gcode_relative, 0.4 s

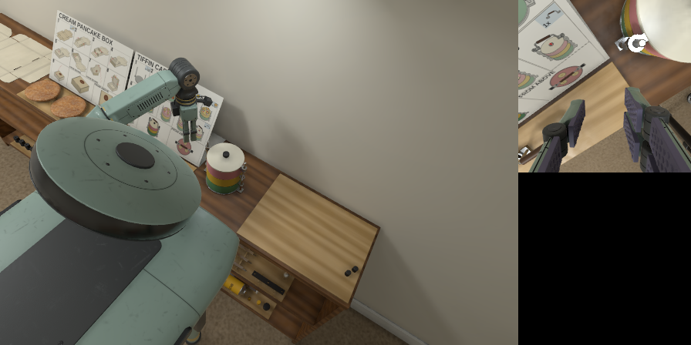R 562 246 204, 1 -1 -100, -58 -82 0, 39. Base. Camera -34 -275 1037, 57 21 -79, 52 -84 15

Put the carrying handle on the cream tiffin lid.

G91 G1 X-14.4 Y65.3 Z-12.5 A0.1 B0.0 C-16.2 S39.1
